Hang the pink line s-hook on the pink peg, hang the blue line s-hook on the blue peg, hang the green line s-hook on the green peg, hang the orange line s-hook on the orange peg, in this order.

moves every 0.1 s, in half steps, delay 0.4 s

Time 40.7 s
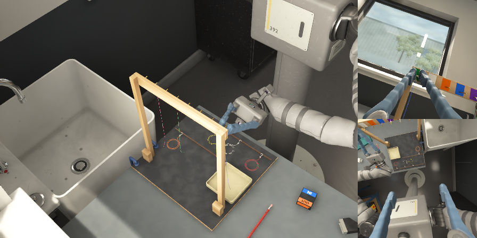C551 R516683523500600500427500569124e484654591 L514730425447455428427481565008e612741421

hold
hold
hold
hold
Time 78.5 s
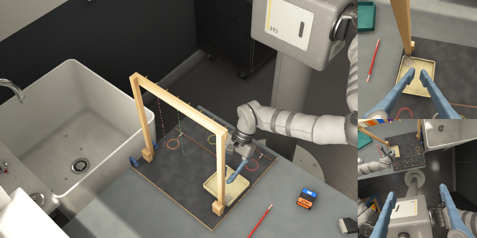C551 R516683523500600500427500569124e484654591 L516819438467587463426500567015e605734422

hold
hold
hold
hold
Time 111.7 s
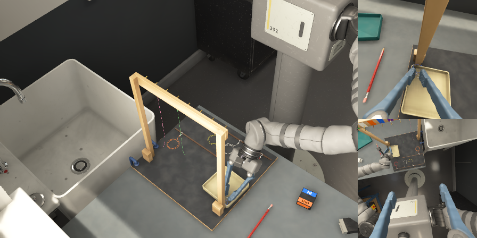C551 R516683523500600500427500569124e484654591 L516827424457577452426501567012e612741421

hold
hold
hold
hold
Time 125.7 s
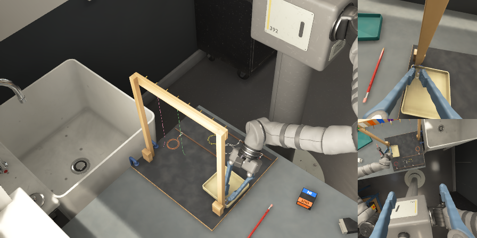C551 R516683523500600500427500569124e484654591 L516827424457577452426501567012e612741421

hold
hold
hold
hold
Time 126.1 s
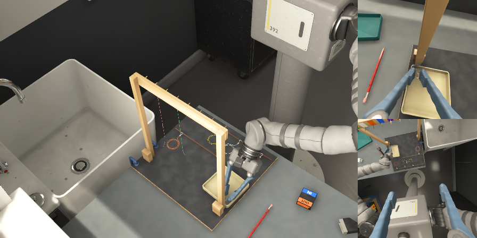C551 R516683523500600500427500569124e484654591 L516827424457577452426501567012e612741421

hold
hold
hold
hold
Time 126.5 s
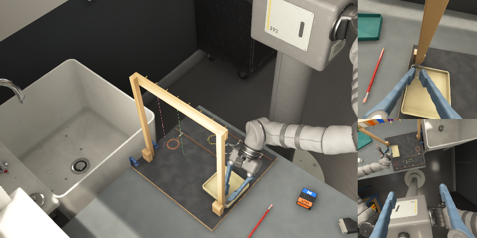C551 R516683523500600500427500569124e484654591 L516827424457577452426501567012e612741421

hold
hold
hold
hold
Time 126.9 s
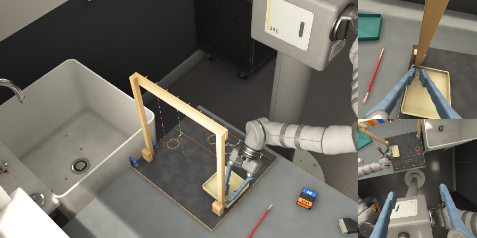C551 R516683523500600500427500569124e484654591 L516827424457577452426501567012e612741421

hold
hold
hold
hold
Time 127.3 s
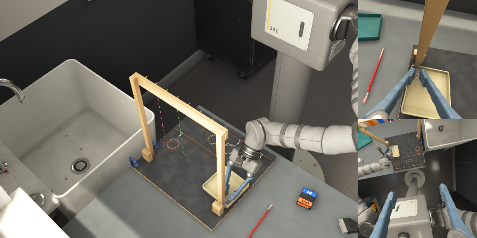C551 R516683523500600500427500569124e484654591 L516827424457577452426501567012e612741421

hold
hold
hold
hold
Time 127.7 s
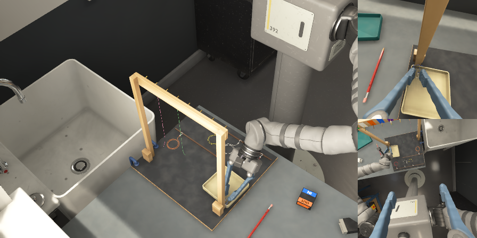C551 R516683523500600500427500569124e484654591 L516827424457577452426501567012e612741421

hold
hold
hold
hold
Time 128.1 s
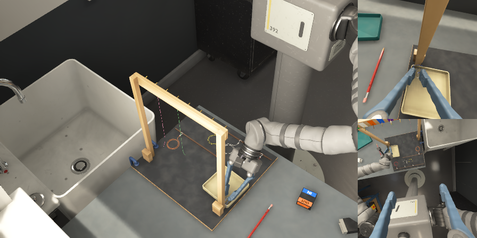C551 R516683523500600500427500569124e484654591 L516827424457577452426501567012e612741421

hold
hold
hold
hold
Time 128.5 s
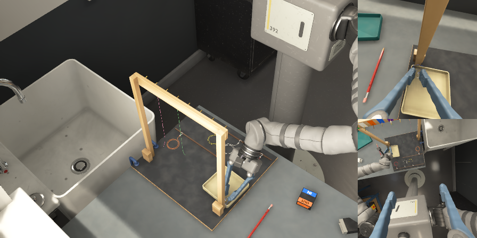C551 R516683523500600500427500569124e484654591 L516827424457577452426501567012e612741421

hold
hold
hold
hold
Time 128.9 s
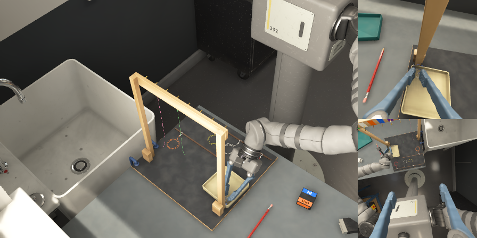C551 R516683523500600500427500569124e484654591 L516827424457577452426501567012e612741421

hold
hold
hold
hold
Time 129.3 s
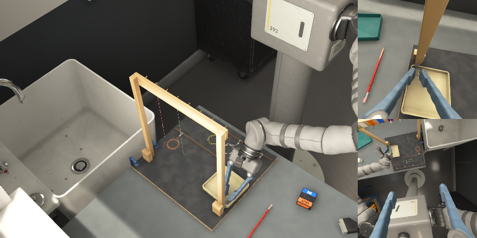C551 R516683523500600500427500569124e484654591 L516827424457577452426501567012e612741421

hold
hold
hold
hold
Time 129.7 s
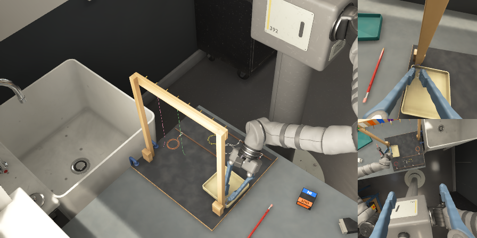C551 R516683523500600500427500569124e484654591 L516827424457577452426501567012e612741421

L505506507
L512504512
L517504519
L522504524
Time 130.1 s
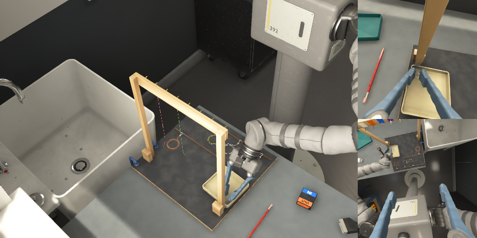C551 R516683523500600500427500569124e484654591 L516827424457577452426501567012e612741421

L522504526e508502499
L522506526e508502499
L522506526e508502499
L521504522e508504499
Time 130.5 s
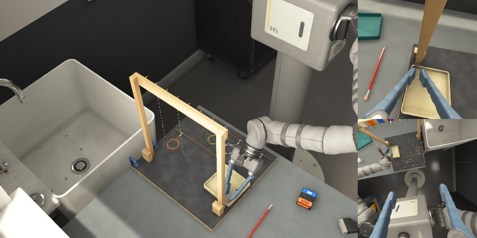C551 R516683523500600500427500569124e484654591 L518826426457577452426501567012e612742421

L515502517e506502499
L510496512e504498499
L505490507e502492498
L501482504500500500500e503488496
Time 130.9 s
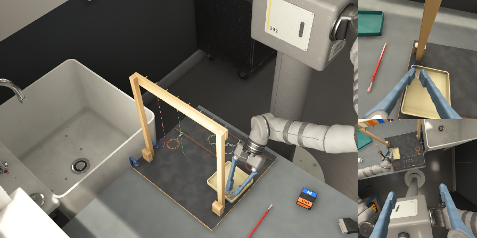C551 R516683523500600500427500569124e484654591 L521826430457576452426500567012e614742421

L500476500e503486496
L500476500e505486497
L500482500e502488498
hold
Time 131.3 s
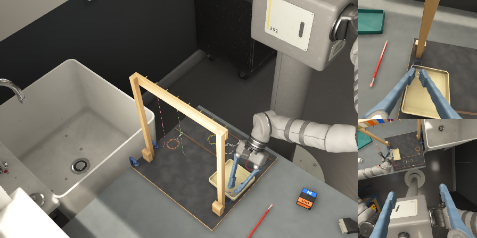C551 R516683523500600500427500569124e484654591 L523826431457577452426500567012e614742421

hold
hold
hold
hold
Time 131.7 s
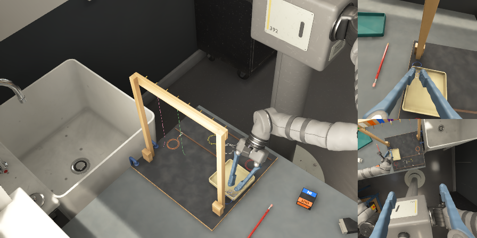C551 R516683523500600500427500569124e484654591 L522822431457577452426500567012e615740420

hold
hold
hold
hold
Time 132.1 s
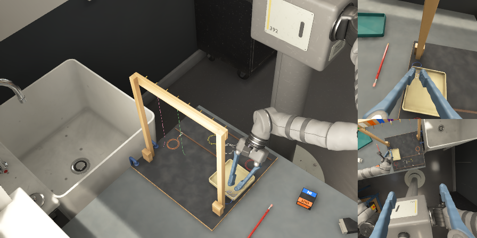C551 R516683523500600500427500569124e484654591 L522822431457577452426500567012e615739420

hold
hold
hold
hold
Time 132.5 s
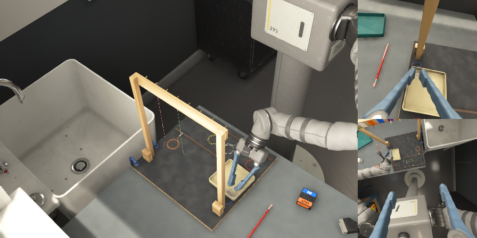C551 R516683523500600500427500569124e484654591 L522822431457577452426500567012e615739420

hold
hold
hold
hold
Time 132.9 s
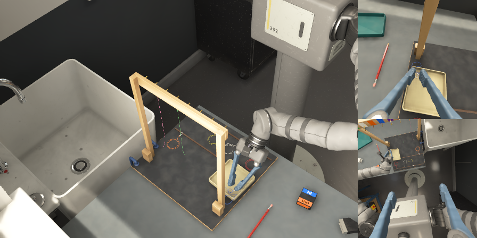C551 R516683523500600500427500569124e484654591 L522822431457577452426500567012e615739420

hold
hold
hold
hold
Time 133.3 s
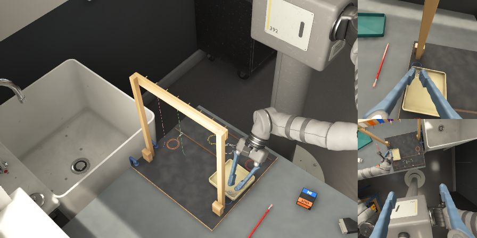C551 R516683523500600500427500569124e484654591 L522822431457577452426500567012e615739420

hold
hold
hold
hold
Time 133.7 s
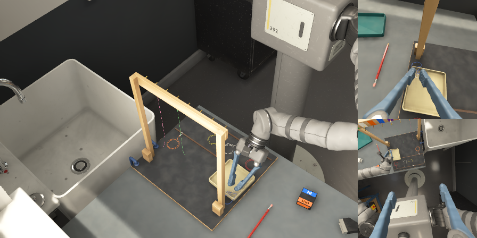C551 R516683523500600500427500569124e484654591 L522822431457577452426500567012e615739420

hold
hold
hold
hold
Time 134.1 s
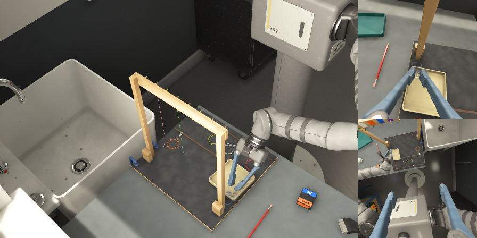C551 R516683523500600500427500569124e484654591 L522822431457577452426500567012e615739420

hold
hold
hold
hold
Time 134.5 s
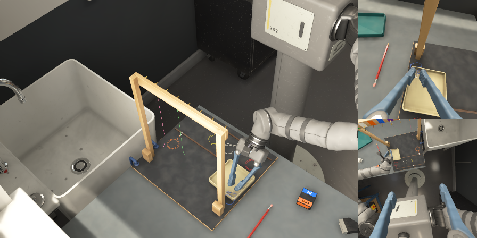C551 R516683523500600500427500569124e484654591 L522822431457577452426500567012e615739420

hold
hold
hold
hold
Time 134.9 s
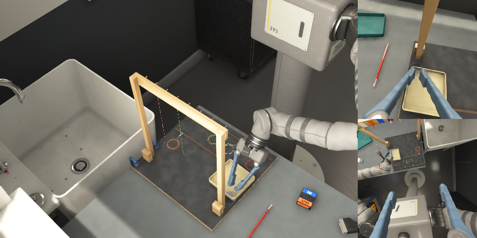C551 R516683523500600500427500569124e484654591 L522822431457577452426500567012e615739420

hold
hold
hold
hold
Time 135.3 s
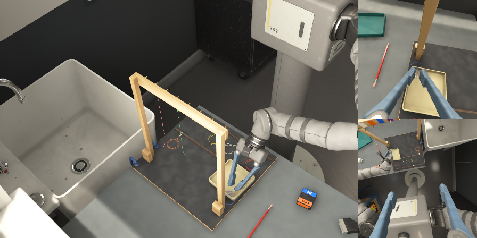C551 R516683523500600500427500569124e484654591 L522822431457577452426500567012e615739420

hold
hold
hold
hold
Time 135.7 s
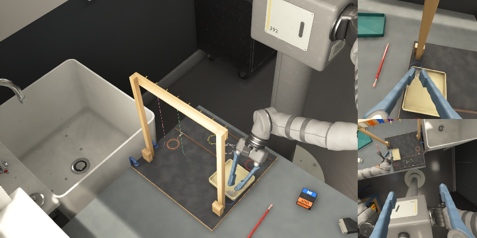C551 R516683523500600500427500569124e484654591 L522822431457577452426500567012e615739420

hold
hold
hold
hold
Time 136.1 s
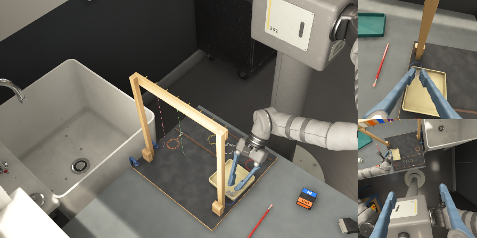C551 R516683523500600500427500569124e484654591 L522822431457577452426500567012e615739420

hold
hold
hold
hold
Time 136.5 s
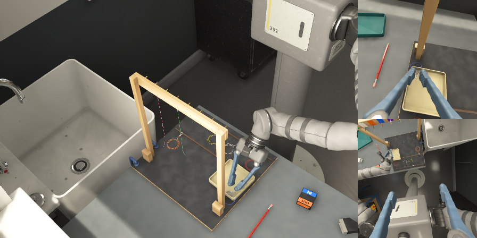C551 R516683523500600500427500569124e484654591 L522822431457577452426500567012e615739420

hold
hold
hold
hold
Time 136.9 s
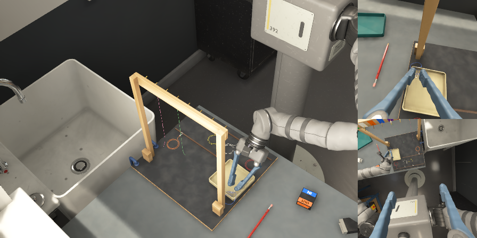C551 R516683523500600500427500569124e484654591 L522822431457577452426500567012e615739420

hold
hold
hold
hold
